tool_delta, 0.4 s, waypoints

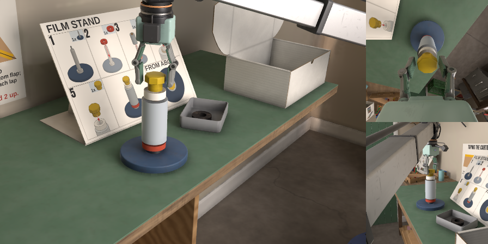R -46 332 915, 0 100 0, 99 0 -17, 55. Camera 522, 2 43 90, 100 -4 0

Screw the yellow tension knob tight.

R500501501500500553479
